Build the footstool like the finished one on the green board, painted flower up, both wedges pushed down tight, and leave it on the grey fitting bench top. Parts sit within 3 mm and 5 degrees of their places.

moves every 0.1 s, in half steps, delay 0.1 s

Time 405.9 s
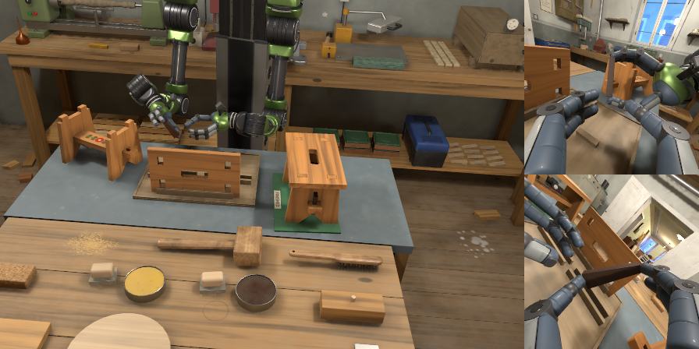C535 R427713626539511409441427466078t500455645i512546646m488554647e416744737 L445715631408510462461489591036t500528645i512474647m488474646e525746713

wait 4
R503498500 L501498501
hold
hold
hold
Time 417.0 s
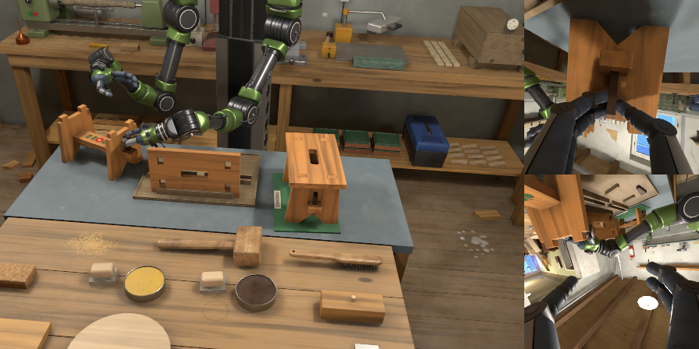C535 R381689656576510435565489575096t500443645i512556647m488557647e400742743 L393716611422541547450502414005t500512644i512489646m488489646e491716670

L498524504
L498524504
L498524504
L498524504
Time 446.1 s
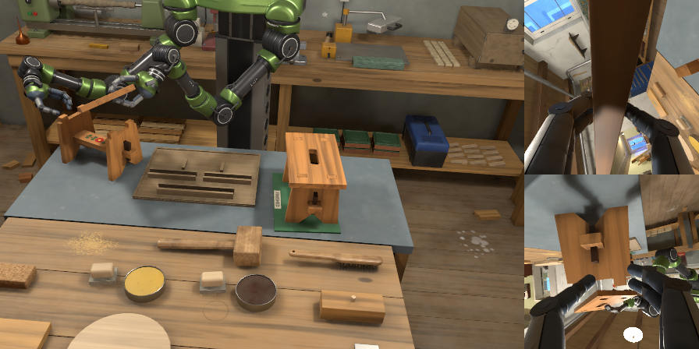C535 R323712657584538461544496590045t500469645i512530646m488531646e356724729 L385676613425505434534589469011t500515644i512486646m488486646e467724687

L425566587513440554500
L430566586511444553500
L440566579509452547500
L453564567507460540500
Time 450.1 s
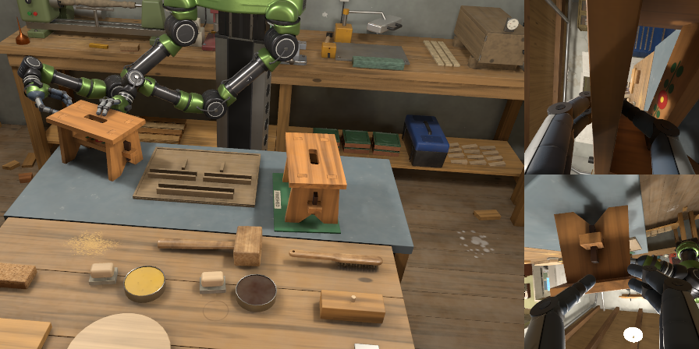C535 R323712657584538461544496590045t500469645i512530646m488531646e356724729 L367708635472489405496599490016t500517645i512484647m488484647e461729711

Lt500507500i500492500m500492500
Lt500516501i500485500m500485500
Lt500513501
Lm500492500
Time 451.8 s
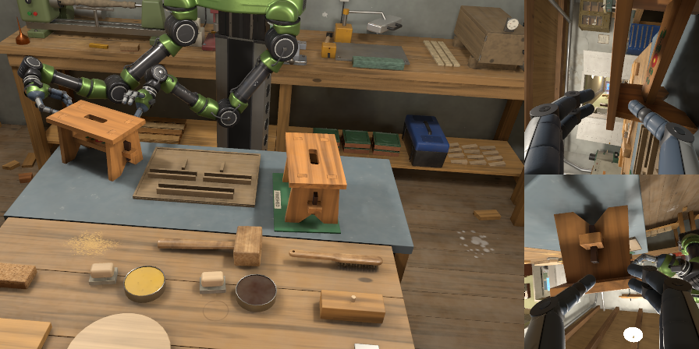C535 R323712657584538461544496590045t500469645i512530646m488531646e356724729 L388708651471490405496599490047t500532645i512468647m488468647e476744719

L514498509
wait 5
L501500501
hold
hold
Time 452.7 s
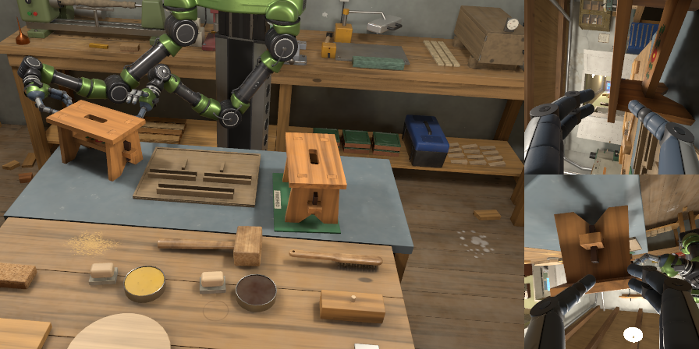C535 R323712656584538461544496590045t500469645i512530646m488531646e356724729 L390708652472489405496599490047t500532645i512468647m488468647e477745720

hold
R488494517 L517488509
R474490533 L531476515
R462486547 L543468522
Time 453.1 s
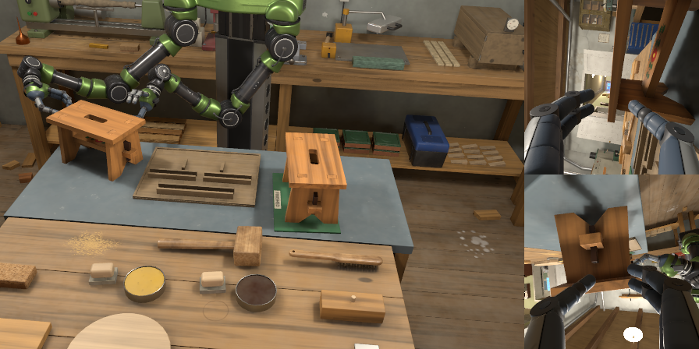C535 R321712658584538461544496590045t500469645i512530646m488531646e355723730 L391707653472489405496599490047t500532645i512468647m488468647e477746720

R459486550 L546464522
R463488546 L542468521
R469490537 L535474517
R482492525 L524482511
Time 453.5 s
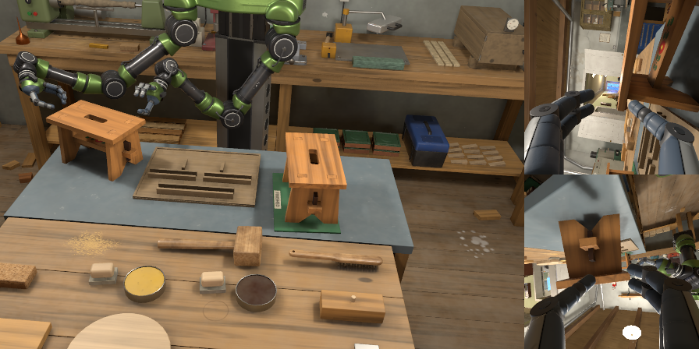C535 R315710665584538461544496590045t500469645i512530646m488531646e352720732 L397703656471490405496599490047t500532645i512468647m488468647e479747721

hold
hold
hold
hold
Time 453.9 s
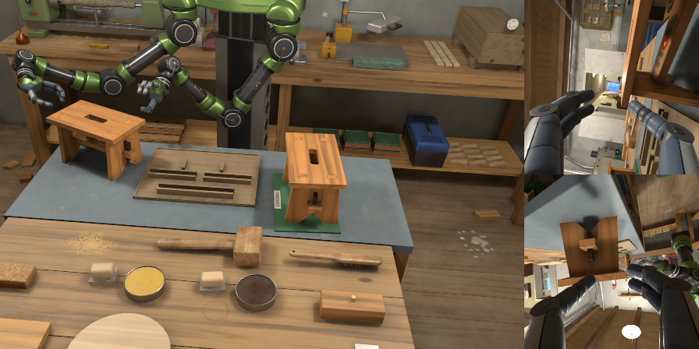C535 R313710667584538461544496590045t500469645i512530646m488531646e350719734 L399701657472489405496599490047t500532645i512468647m488468647e480747721

hold
hold
hold
hold
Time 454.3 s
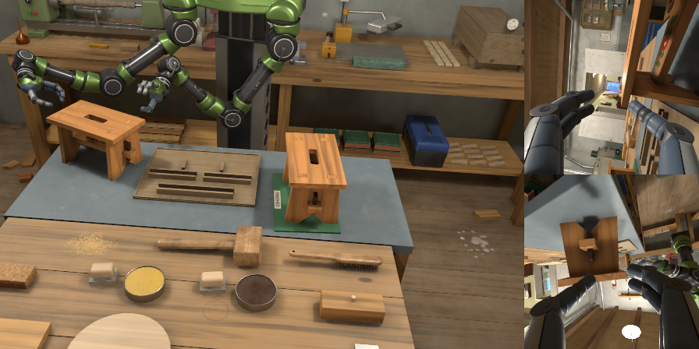C535 R313709667584538461544496590045t500469645i512530646m488531646e350719734 L399701657472489405496599490047t500532645i512468647m488468647e480747721

hold
hold
hold
hold
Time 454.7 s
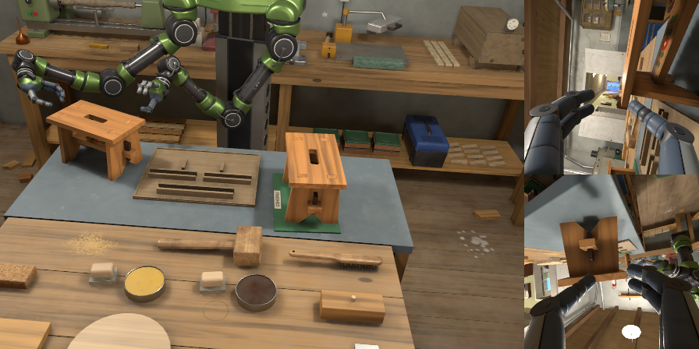C535 R313709667584538461544496590045t500469645i512530646m488531646e350719734 L399701657472489405496599490047t500532645i512468647m488468647e480747721

done
